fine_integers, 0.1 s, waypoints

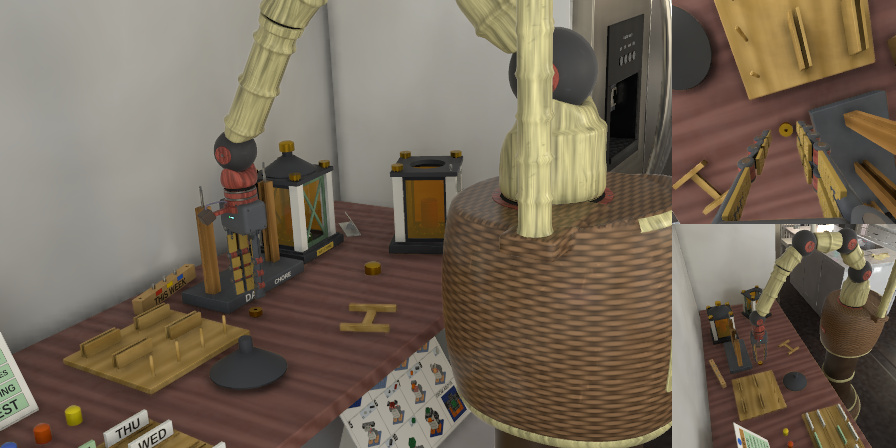R 641 76 71, -1 0 -100, 98 -20 0, 41. Base. Camera -476 1175 697, 60 -74 -31, -79 -61 -7
64085,7628,7133,-24319,-19887,116,4099,0,0,0

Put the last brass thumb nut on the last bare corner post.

63926,7506,6533,-24376,-19858,27,4098,-3,-18,0
